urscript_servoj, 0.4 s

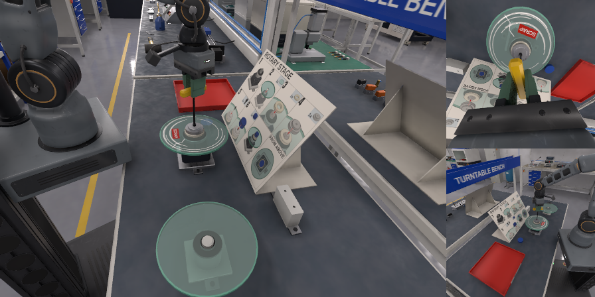R joints 31 0 122 0 57 142, 354 -176 235, 0 -1 -100, -12 99 -1, 17. Torso joints 557. Base. Camera 51 -678 511, 50 60 -63, 80 -60 6
servoj([0.5355, 0.0065, 2.1332, -0.0069, 0.9954, 2.4871])
rq_move(208)
set_torso([0.557])
set_base([0.000, 0.000, 0.0000])

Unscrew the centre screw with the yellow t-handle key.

servoj([0.5339, 0.0047, 2.1362, -0.0032, 0.9931, 1.8816])
rq_move(255)
